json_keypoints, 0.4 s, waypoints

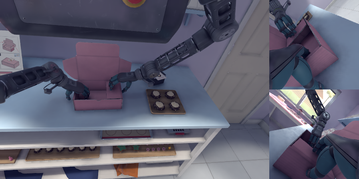R 257 -89 77, 9 40 -91, -4 92 40, 56, tips 15 12 124, 21 84 126, 4 83 125, -12 81 122. L 252 128 20, 22 4 -97, -4 100 4, 71, tips 15 -4 125, 21 -89 125, 4 -89 125, -13 -90 122. Base. Camera -376 -10 624, 74 -21 -64, -16 -98 13
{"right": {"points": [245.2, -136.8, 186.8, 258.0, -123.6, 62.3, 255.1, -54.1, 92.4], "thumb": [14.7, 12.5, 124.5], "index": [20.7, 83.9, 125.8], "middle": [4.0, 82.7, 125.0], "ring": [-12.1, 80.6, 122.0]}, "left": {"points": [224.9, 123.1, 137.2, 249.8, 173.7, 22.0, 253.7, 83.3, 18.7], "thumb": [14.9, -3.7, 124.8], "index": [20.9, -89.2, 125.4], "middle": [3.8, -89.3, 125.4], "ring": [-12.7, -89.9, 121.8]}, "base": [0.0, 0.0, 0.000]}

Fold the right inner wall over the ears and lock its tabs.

{"right": {"points": [242.8, -119.9, 168.6, 255.4, -124.3, 43.9, 253.9, -53.9, 62.6], "thumb": [14.8, 14.5, 124.5], "middle": [4.1, 82.5, 125.0], "ring": [-12.1, 80.4, 122.0]}, "left": {"points": [224.3, 122.9, 134.3, 249.2, 175.2, 19.7, 253.2, 83.9, 15.4], "thumb": [15.0, -3.7, 124.8], "index": [21.1, -91.3, 125.4], "middle": [3.8, -89.5, 125.4], "ring": [-12.7, -90.1, 121.8]}, "base": [-0.1, -0.2, 0.000]}
